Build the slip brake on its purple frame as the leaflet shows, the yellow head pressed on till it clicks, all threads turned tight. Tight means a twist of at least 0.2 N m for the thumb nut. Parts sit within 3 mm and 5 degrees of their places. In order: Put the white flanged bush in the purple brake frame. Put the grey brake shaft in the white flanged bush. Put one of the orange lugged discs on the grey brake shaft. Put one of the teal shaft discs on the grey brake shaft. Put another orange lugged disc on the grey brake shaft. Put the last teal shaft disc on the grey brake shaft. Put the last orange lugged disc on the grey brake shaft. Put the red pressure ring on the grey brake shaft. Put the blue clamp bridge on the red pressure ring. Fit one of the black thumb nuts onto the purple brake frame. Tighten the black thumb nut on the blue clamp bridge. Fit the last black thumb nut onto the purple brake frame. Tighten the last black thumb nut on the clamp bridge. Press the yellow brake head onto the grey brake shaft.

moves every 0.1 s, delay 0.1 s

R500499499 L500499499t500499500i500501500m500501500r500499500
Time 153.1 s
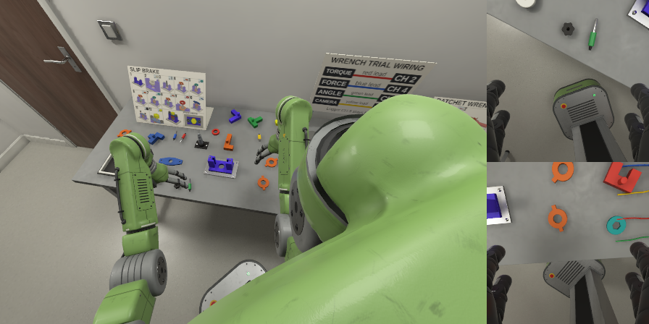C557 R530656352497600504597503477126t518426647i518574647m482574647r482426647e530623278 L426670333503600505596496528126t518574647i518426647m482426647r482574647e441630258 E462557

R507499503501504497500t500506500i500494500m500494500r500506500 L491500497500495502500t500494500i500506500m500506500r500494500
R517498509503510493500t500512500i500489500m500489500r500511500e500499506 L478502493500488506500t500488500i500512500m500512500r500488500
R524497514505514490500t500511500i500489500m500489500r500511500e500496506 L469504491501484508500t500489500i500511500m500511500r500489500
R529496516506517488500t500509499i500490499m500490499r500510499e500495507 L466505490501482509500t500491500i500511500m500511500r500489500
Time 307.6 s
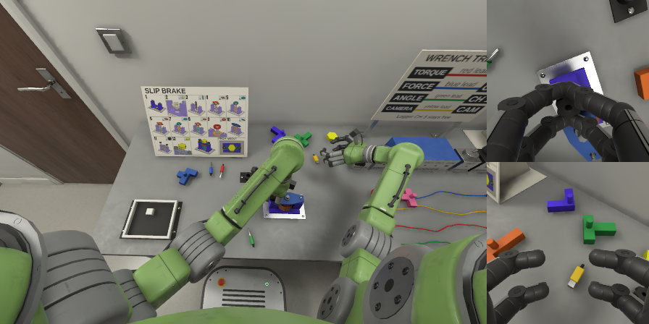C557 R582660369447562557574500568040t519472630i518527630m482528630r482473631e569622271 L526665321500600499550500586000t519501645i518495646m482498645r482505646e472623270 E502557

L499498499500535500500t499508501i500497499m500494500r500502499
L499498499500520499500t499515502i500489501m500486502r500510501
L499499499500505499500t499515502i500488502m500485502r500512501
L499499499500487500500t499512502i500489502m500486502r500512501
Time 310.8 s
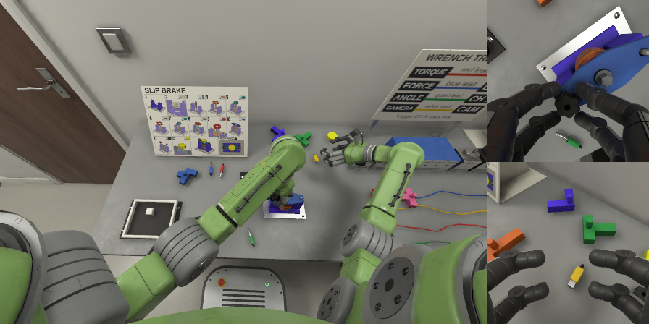C557 R582660369447562557574500568040t519472630i518527630m482528630r482473631e569621271 L526664321500600499583499444012t518514647i518485647m482486647r482515647e471607268 E502557

L499499499500493500500t500495500i500505500m500506500r500495500
Lt500497500i500506500m500506500r500495500
Lt500501500i500500499r500495500
Lt500498499i500503498m500503498r500498499
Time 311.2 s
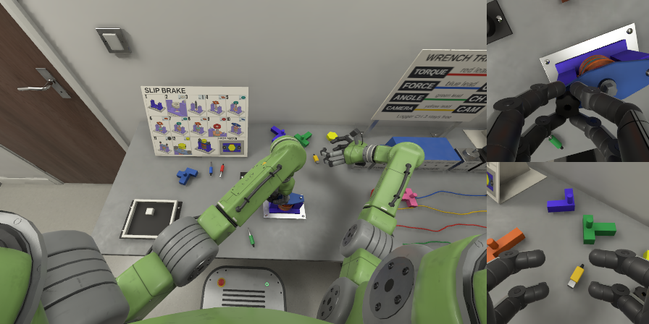C557 R582660369447562557574500568040t519472630i518527630m482528630r482473631e569621271 L526664321500600499592499461003t519509647i518490647m482492648r482509647e470605268 E502557

Lt500493497i500509496m500509495r500492496
L499499499500502500500t500489496i500515494m500514493r500488494
L499499499500514500500
Re500499501 L499499499500528500500i500512495e501508501
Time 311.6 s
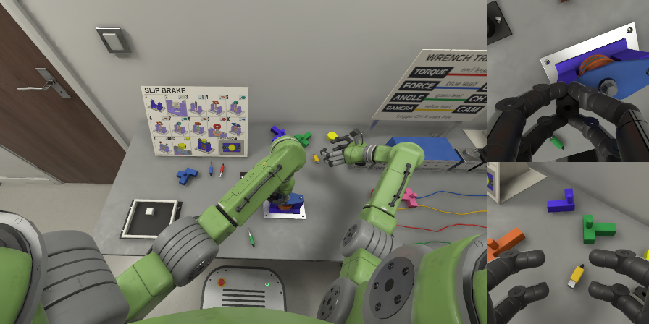C557 R582660369447562557574500568040t519472630i518527630m482528630r482473631e569621271 L526664321500600499590499457000t519506646i518493646m482495646r482507646e471606268 E502557

L499499499501541500500
L499498499501550499500
L500498499500553499500i500511495m500510495r500490495
L500498499500554500500t499493496i500513494m500512494r500489494
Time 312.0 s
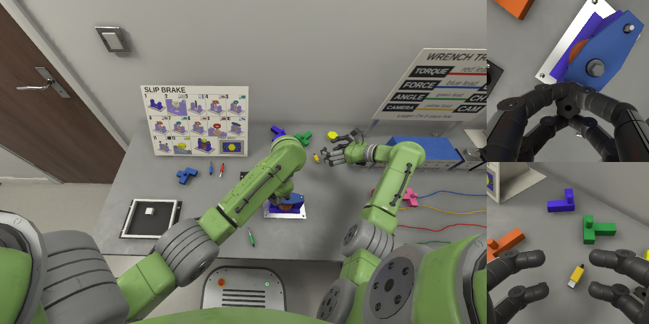C557 R582659369447562557574500568040t519472630i518527630m482528630r482473631e569620271 L526664321501600500546500411000t519504645i518495646m482497645r482505645e471608268 E502557

L499498499500554500500t499492496i500514493m500513493r500487494
L499498498500554500500i500515493m500514493
L499498498500554500500
L499498498500554499500r500486493
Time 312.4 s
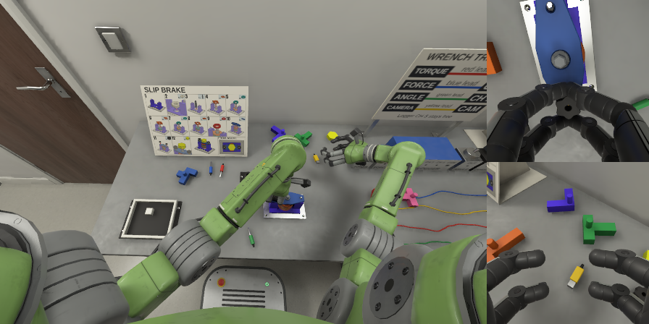C557 R582659369447562557574500568040t519472630i518527630m482528630r482473631e569620271 L526664321500600500468500405000t519502645i518495645m482498645r482504645e471611268 E502557

L499498498500554499500
L499498498500554500500
L499498498500554500500
L499499498500554500500
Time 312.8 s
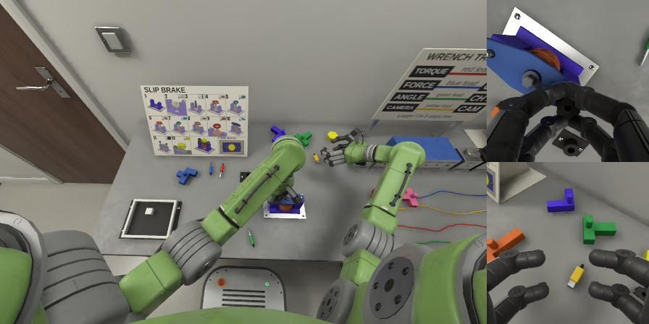C557 R582659369447562557574500568040t519472630i518527630m482528630r482473631e569620270 L526664321500600500409500458000t519502644i518496646m482498646r482504645e471615268 E502557

L499498498500554500500
L499498498500554500500t499493497
L498498499500554499500
L498498499500554499500
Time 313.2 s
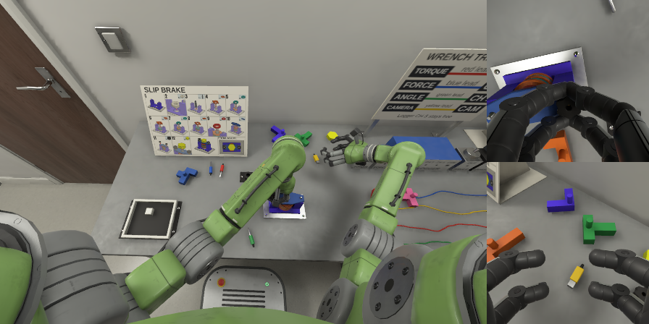C557 R582659369447562557574500568040t519472630i518527630m482528630r482473631e569620270 L526664321500600500407500536000t519502645i518496646m482498645r482505646e472618269 E502557

L498498499500554500500i500515492m500514492
L499498499501554500500t499492496
L499499499501554500500r500485493
L499498499500554500500
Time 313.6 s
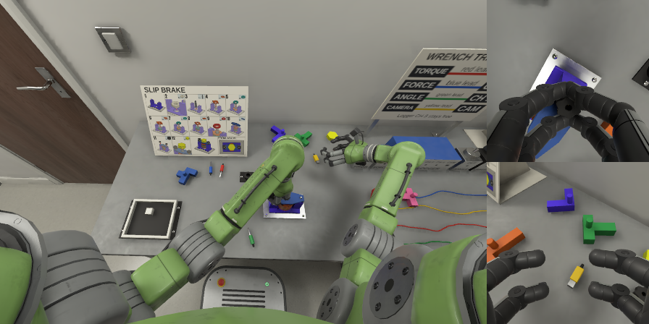C557 R582659369447562557574500568040t519472630i518527630m482528630r482473631e569620271 L526664321500600500463501593000t519501645i518496646m482498645r482505646e472621269 E502557

L499498499500554500500m500514493e500501502
L499499500500553499500r500484492
L499499499501554499500e501500500
L499498499501553500500t499493496
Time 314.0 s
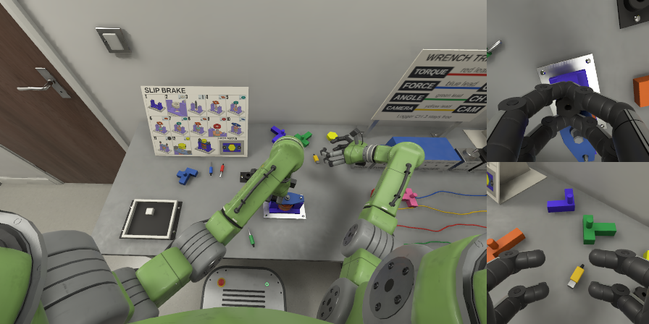C557 R582660369447562557574500568040t519472630i518527630m482528630r482473631e569620271 L526664321501600499541501591000t519501645i518494646m482499646r482506646e473624270 E502557

L499499499500545500500t499499498i500511494m500507495r500490494
L499499499500535500500t499508501i500499498m500495499r500501498
L499498499500520500500t499515502i500492500m500485501r500508500
L499498499501508499500t499516503i500490500m500484502r500508500
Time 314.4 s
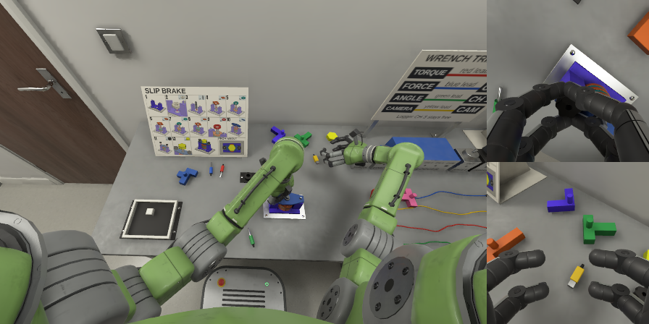C557 R582660369447562557574500568040t519472630i518527630m482528630r482473631e569620271 L526665321500600499585501552000t520503644i518491646m482499644r482510646e473625270 E502557

Lt499515503i500491501m500483503e498493499
L498500499500500500500t499505501i500495501
Lt499500500i500499500m500498500
Lt500498500i500501500m500501500
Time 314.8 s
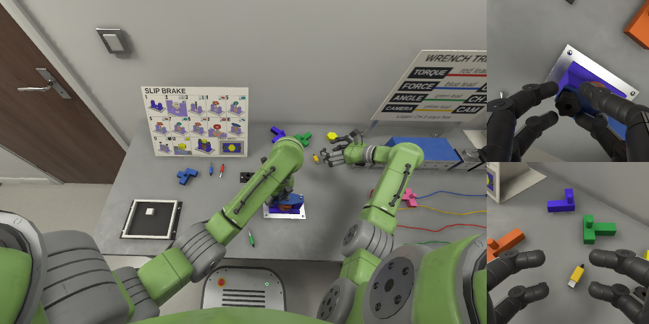C557 R582660369447562557574500568040t519472630i518527630m482528630r482473631e569620271 L526665322500600500587500549020t518518647i518482647m482481647r482516646e473625270 E502557

Lm500502500
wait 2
L499499499500486500500
L499500499500470500500
L499500499500458500500
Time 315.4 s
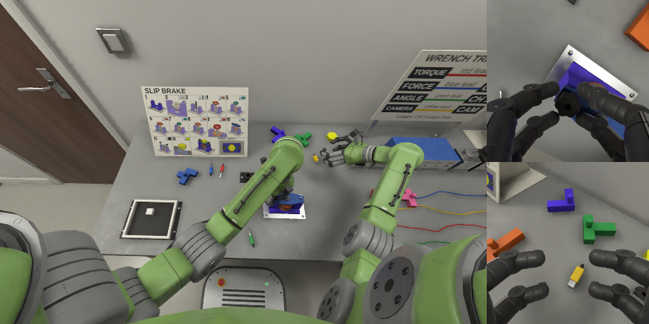C557 R582660369447562557574500568040t519472630i518527630m482528630r482473631e569620271 L526664322500600500583500556017t518517647i518483647m482483647r482516646e473624270 E502557

L499499499500450500500
L499499499500447500500
L499500499500446500500
L499499499500446500500
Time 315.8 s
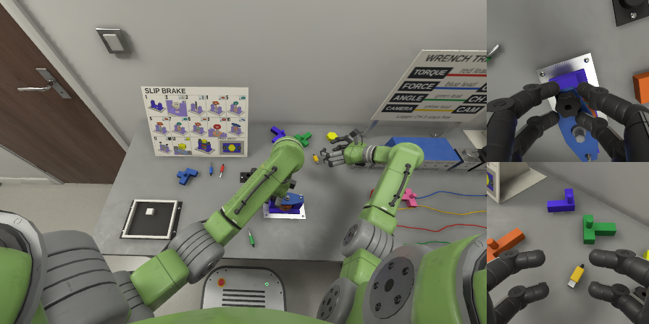C557 R582660369447562557574500568040t519472630i518527630m482528630r482473631e569620271 L526665322500600500527500596017t518517647i518483647m482483647r482517646e472621269 E502557

L499499499499446500500
L499499499499446500500
L499499499500445500500
L499499499500445500500
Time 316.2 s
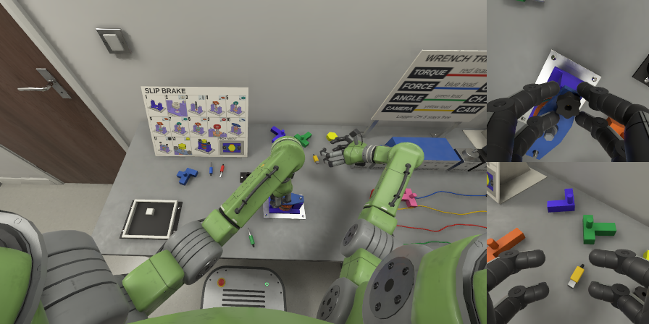C557 R582660369447562557574500568040t519472630i518527630m482528630r482473631e569620271 L526665321500600499448501586017t518517647i518483647m482483647r482517646e471616269 E502557

L499500499500446500500
L499499499500446500500
L499499499500446500500
L499499499500446500500e501496501
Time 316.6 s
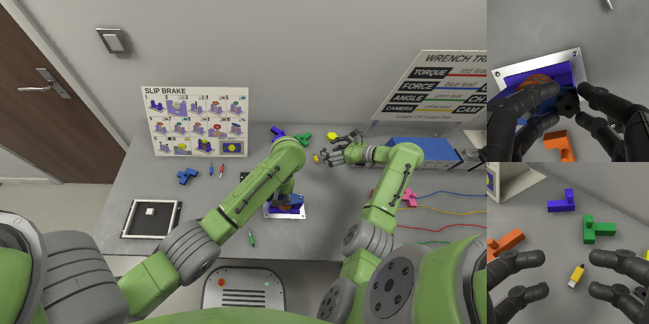C557 R582660369447562557574500568040t519472630i518527630m482528630r482473631e569620271 L526665321500600500402500521017t518517647i518483647m482483647r482517646e471612268 E502557

L499499499500446500500
L499499499500446500500e500499501
L499499499500446500500e501500501
Re500499501 L499500499500445500500e501503502
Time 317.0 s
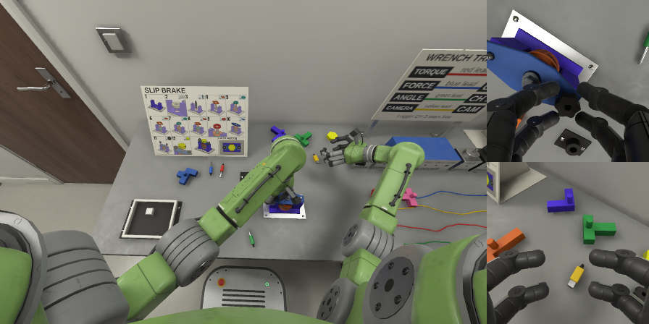C557 R582659369447562558574500568040t519472630i518527630m482528630r482473631e569620271 L526664321500600500418500443017t518517647i518483647m482483647r482517646e471609268 E502557

L500499499500446500500
L499500499500446500500
L499499499500447500500t500503500i500497500m500498500r500503500
L499499499500454500500t500508500i500492500m500492500r500508500
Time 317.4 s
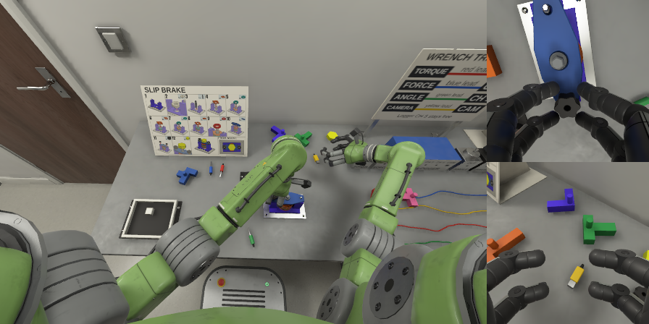C557 R582659369447562557574500568040t519472630i518527630m482528630r482473631e569619271 L526664321500600500485500401017t518517647i518483647m482483647r482517646e471608268 E502557

L499499499500464500500
L498500499500480500500
hold
L495500497500499500500
